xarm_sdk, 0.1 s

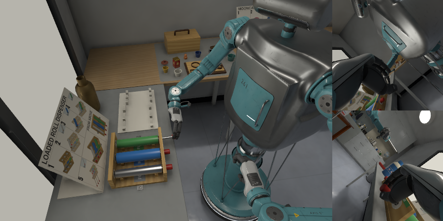R 397 -125 830, 35 49 -80, 21 79 57, 18, tips 15 29 124, 20 62 126, 4 63 126. L 286 199 963, -12 -61 -78, 20 76 -62, 38, tips 15 -21 125, 21 -73 125, 4 -73 125. Base. Camera 650 472 1660, -24 -66 -71, -93 37 -4
right.set_servo_cartesian([397.4, -124.7, 830.1, 144.3, 10.0, 158.2])
right.set_gripper_position(163)
right.move_thumb(14.7, 29.3, 124.1)
right.move_index(20.5, 62.2, 125.6)
right.move_middle(3.6, 63.2, 125.6)
left.set_servo_cartesian([285.9, 198.7, 962.6, -141.4, 1.8, 166.9])
left.set_gripper_position(333)
left.move_thumb(15.1, -20.7, 124.6)
left.move_index(20.6, -73.2, 125.0)
left.move_middle(3.9, -73.5, 125.5)
base.move(0.0, 0.0, 0.0)

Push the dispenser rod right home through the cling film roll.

right.set_servo_cartesian([422.0, -131.3, 830.1, 144.4, 10.1, 158.1])
right.set_gripper_position(34)
right.move_thumb(16.1, 45.3, 119.3)
right.move_index(20.1, 51.5, 122.4)
right.move_middle(4.0, 56.8, 123.3)
left.set_gripper_position(336)
left.move_thumb(15.3, -21.2, 124.6)
left.move_middle(4.0, -73.8, 125.4)
